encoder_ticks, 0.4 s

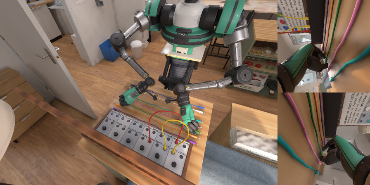R joints 72 33 -104 97 14 -100 62, 506 -223 12, 4 -77 -63, 100 -2 8, 7, tips 14 31 124, 16 63 126, 6 44 75, -10 40 66, -21 39 60. L joints 37 29 -60 98 -19 -96 32, 510 220 13, 7 76 -64, -100 3 -8, 7, tips 14 -31 125, 16 -63 125, 6 -43 74, -10 -40 66, -21 -39 59. Torso joints 336. Base. Camera 877 145 635, -57 -37 -73, -46 88 -8
2871,2419,863,3147,2206,907,2748,7,14,31,124,16,63,126,6,44,75,-10,40,66,-21,39,60,2464,2381,1364,3161,1836,951,2413,7,14,-31,125,16,-63,125,6,-43,74,-10,-40,66,-21,-39,59,336,0,0,2048

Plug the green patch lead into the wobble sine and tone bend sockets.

2866,2417,864,3139,2207,914,2750,8,16,30,125,15,63,126,6,44,75,-10,40,65,-22,39,59,2461,2379,1363,3152,1835,959,2418,7,16,-30,124,16,-62,125,6,-44,74,-10,-40,66,-21,-39,59,336,0,0,2048
